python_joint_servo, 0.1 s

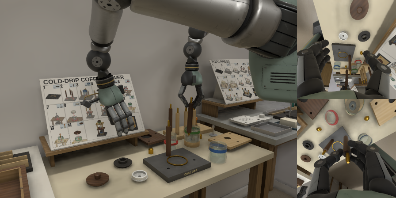R joints 118 23 -113 125 -67 14 -28, 409 -79 247, 0 0 -100, -79 -61 0, 17, tips 0 -17 145, 23 12 146, 0 18 148, -23 12 146. L joints 113 50 -123 100 -65 25 -62, 519 265 222, -10 -24 -97, 93 -38 0, 90, tips 0 55 145, 23 -53 147, 0 -53 147, -23 -53 147. Torso joints 802. Base. Camera -13 815 466, 58 -79 -20, -81 -59 -1
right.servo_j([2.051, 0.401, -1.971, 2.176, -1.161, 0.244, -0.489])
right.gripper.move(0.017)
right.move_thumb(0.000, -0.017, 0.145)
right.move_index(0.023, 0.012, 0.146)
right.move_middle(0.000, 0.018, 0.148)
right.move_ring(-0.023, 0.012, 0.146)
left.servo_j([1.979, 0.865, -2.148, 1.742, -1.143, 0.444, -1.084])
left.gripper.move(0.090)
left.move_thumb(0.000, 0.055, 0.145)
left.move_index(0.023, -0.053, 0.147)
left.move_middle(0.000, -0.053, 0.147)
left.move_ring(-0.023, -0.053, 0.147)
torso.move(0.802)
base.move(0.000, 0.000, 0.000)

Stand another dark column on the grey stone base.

right.servo_j([1.989, 0.287, -1.938, 2.195, -1.143, 0.183, -0.352])
right.gripper.move(0.003)
right.move_thumb(0.000, -0.012, 0.143)
right.move_index(0.023, 0.012, 0.145)
right.move_middle(0.000, 0.010, 0.145)
right.move_ring(-0.023, 0.012, 0.145)
left.move_index(0.023, -0.052, 0.147)
left.move_middle(0.000, -0.052, 0.147)
left.move_ring(-0.023, -0.052, 0.147)
